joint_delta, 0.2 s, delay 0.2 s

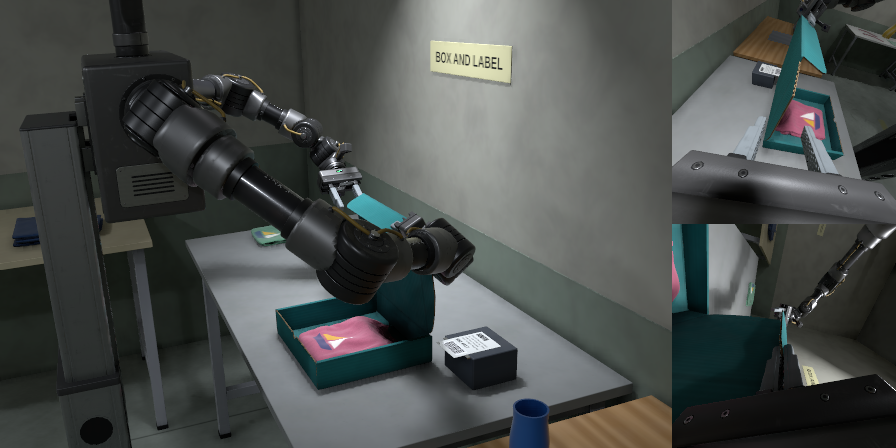R joints 46 38 -60 79 -37 49 -80, 541 -110 320, -2 100 0, -46 -1 89, 3. L joints 79 49 -110 79 -19 47 50, 566 238 280, 1 -87 -50, -100 -1 1, 50. Torso joints 933. Base. Camera -38 -1381 781, 31 90 -30, 94 -34 -4

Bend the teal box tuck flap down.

R501500498499501501494502 L495495501502505486496493 B500500500
